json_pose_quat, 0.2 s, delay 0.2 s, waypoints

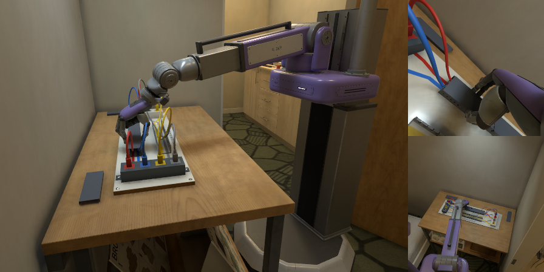R 766 27 35, 1 -10 -100, 99 -17 2, 38, tips 13 17 122, 23 71 123, 5 71 123, -7 29 64, -17 31 56. Base. Camera 897 877 349, -39 -85 -35, -91 41 0
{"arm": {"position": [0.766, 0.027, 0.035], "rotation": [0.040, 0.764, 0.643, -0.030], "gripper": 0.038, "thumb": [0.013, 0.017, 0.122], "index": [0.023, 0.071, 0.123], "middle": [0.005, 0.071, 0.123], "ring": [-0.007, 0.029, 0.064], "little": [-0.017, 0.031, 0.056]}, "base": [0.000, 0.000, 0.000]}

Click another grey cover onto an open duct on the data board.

{"arm": {"position": [0.765, 0.026, 0.032], "rotation": [0.014, 0.763, 0.646, -0.002], "gripper": 0.025, "thumb": [0.016, 0.046, 0.114], "index": [0.022, 0.057, 0.120], "middle": [0.005, 0.055, 0.118], "ring": [-0.008, 0.028, 0.064], "little": [-0.016, 0.031, 0.057]}}
